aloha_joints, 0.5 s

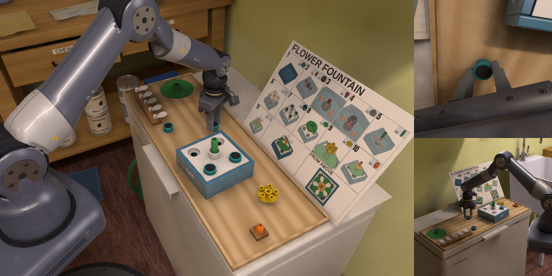R joints 11 64 61 0 56 78, 623 -109 32, 0 1 -100, -100 0 0, 33. Torso joints 508. Base. Camera -121 -560 746, 63 40 -67, 54 -84 0
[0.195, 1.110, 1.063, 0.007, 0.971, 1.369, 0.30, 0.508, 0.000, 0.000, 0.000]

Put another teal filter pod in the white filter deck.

[0.284, 0.895, 1.247, -0.001, 0.999, 1.379, 0.25, 0.508, 0.000, 0.000, 0.000]
